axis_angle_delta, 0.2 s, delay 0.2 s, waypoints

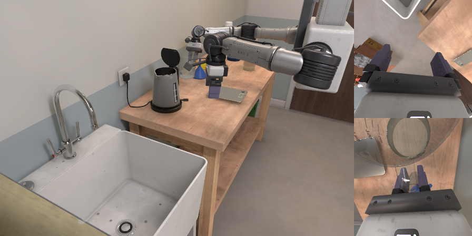R 689 -189 1053, 4 47 -88, 100 -8 0, 22. L 406 486 1180, 4 -2 -100, 34 -94 3, 94. Base. Camera 216 1404 1603, 29 -81 -51, -94 -34 0

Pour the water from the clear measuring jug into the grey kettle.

right position: -0.4 1.6 10.0; rotation: 0.26 -0.08 -0.96 3.4; gripper: 0.0
left position: 0.0 0.0 0.0
base: 0.0 0.0 0.0
